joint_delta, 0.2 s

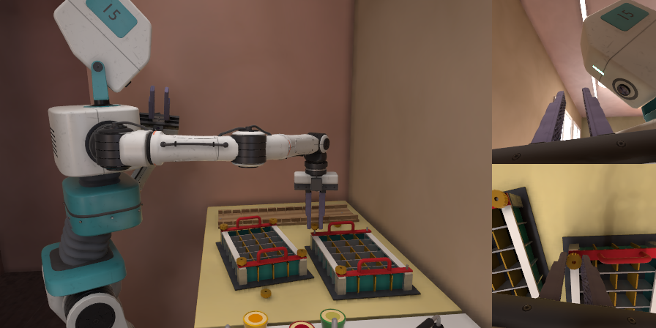R joints 88 31 -94 51 -88 85 -33, 611 -300 909, 0 1 -100, 80 -60 -1, 25. L joints 13 11 -31 139 -49 33 -52, 233 -27 1330, -14 -65 74, -92 36 14, 30. Torso joints 384. Base. Camera -130 -1145 1347, 50 84 -21, 86 -51 -3

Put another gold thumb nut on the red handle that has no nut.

R495500499499499495500475 B500500500
